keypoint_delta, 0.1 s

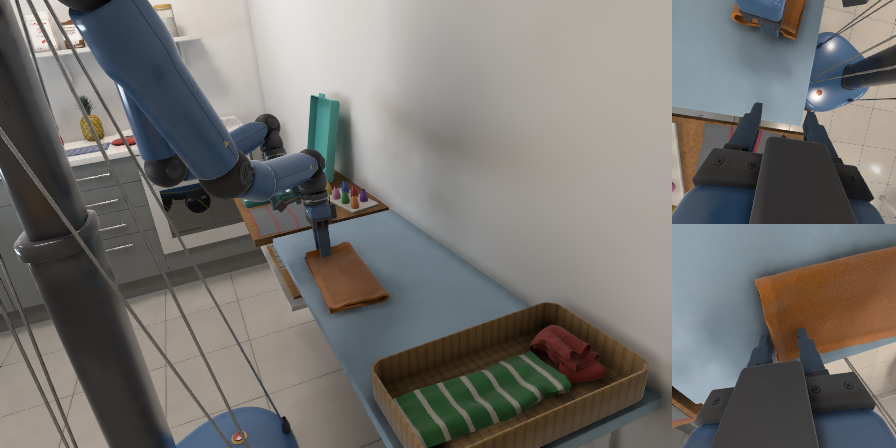R -90 512 1021, 4 99 -15, 27 -15 -95, 38. L -190 430 1171, 15 91 -40, -94 0 -34, 60. Base. Camera 540, -4 40 92, 99 11 0

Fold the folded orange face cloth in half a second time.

R498501504494496525494508523 L500500500 B500500500
